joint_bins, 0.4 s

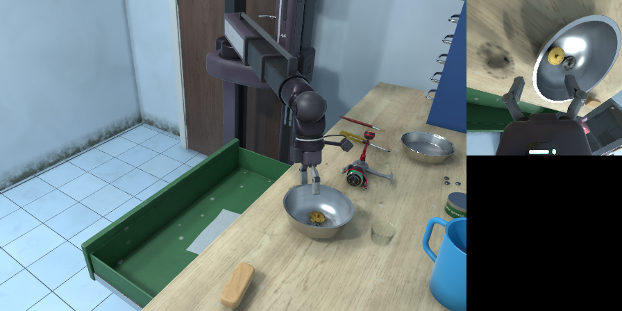R joints -47 159 151 0 -73 90, 632 617 861, 20 22 -95, 66 69 30, 63. Torso joints 548. Camera 1321 877 1395, -69 -49 -53, -58 82 0

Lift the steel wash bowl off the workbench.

128 128 128 128 128 128 229 121
